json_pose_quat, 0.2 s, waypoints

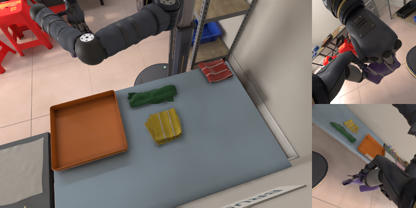R 415 0 208, 0 0 -100, -1 100 0, 0, tips 13 34 125, 23 47 124, 4 47 126, -10 43 56, -22 42 51. L 510 2 209, 0 0 -100, -1 100 0, 0, tips 16 -34 125, 25 -48 125, 8 -49 126, -10 -43 56, -22 -42 51. Base. Camera 276 825 847, -11 -44 -89, -95 29 -3
{"right": {"position": [0.415, 0.000, 0.208], "rotation": [0.000, 0.003, -1.000, 0.001], "gripper": 0.000, "thumb": [0.013, 0.034, 0.125], "index": [0.023, 0.047, 0.124], "middle": [0.004, 0.047, 0.126], "ring": [-0.010, 0.043, 0.056], "little": [-0.022, 0.042, 0.051]}, "left": {"position": [0.510, 0.002, 0.209], "rotation": [0.002, 0.003, -1.000, -0.001], "gripper": 0.000, "thumb": [0.016, -0.034, 0.125], "index": [0.025, -0.048, 0.125], "middle": [0.008, -0.049, 0.126], "ring": [-0.010, -0.043, 0.056], "little": [-0.022, -0.042, 0.051]}, "base": [0.000, 0.000, 0.000]}

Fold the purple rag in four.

{"right": {"position": [0.415, 0.001, 0.208], "thumb": [0.016, 0.052, 0.119], "index": [0.022, 0.042, 0.122], "middle": [0.005, 0.040, 0.122], "ring": [-0.011, 0.043, 0.056], "little": [-0.021, 0.042, 0.051]}, "left": {"position": [0.510, 0.004, 0.209], "thumb": [0.016, -0.054, 0.119], "index": [0.021, -0.040, 0.121], "middle": [0.006, -0.040, 0.121], "ring": [-0.011, -0.042, 0.056], "little": [-0.021, -0.042, 0.051]}, "base": [0.000, 0.000, -0.080]}
